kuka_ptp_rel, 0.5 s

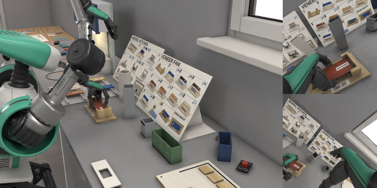R joints 149 8 -70 73 -89 113 -113, 428 49 405, 0 0 -100, 100 0 0, 96, tips 15 -12 123, 21 106 124, 4 106 125, -13 107 122, -28 104 102. L joints -2 110 19 140 73 -51 71, 451 199 38, -1 -17 -99, -100 1 1, 44, tips 14 -17 124, 23 -76 125, 6 -76 125, -11 -43 56, -22 -42 51. Torso joints 150. Base. Camera 16 -1181 685, 40 83 -38, 90 -44 -1

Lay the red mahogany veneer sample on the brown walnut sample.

R: PTP_REL {A1 0.03, A2 0.04, A3 0.03, A4 0.08, A5 0.03, A6 0.03, A7 0.05}
L: PTP_REL {A1 1.70, A2 -0.04, A3 0.74, A4 -0.26, A5 2.77, A6 -1.13, A7 -1.46}
L: GRIP(49.4)
L: SET_thumb({thumb_x -2.7, thumb_y 31.7, thumb_z 7.2})
L: SET_index({index_x 1.5, index_y -16.1, index_z 2.8})
L: SET_middle({middle_x 0.4, middle_y -15.2, middle_z 3.9})
